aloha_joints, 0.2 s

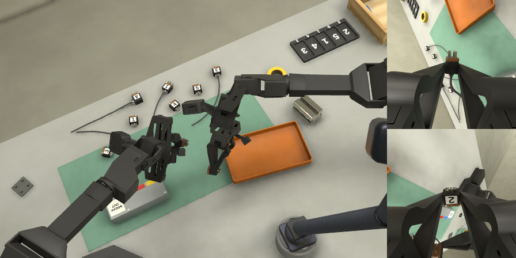R joints 65 41 49 43 73 9, 190 131 172, -47 53 -70, -57 43 70, 24. L joints 52 -22 132 -5 29 107, 286 193 172, 44 -49 -75, -62 44 -65, 17. Camera -310 275 1227, 50 -11 -86, -35 -93 -9
[0.909, -0.389, 2.310, -0.084, 0.502, 1.865, 0.26, 1.141, 0.716, 0.856, 0.747, 1.278, 0.158, 0.37]

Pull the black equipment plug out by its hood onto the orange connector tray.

[0.909, -0.389, 2.310, -0.084, 0.503, 1.865, 0.11, 1.141, 0.716, 0.857, 0.747, 1.278, 0.158, 0.22]
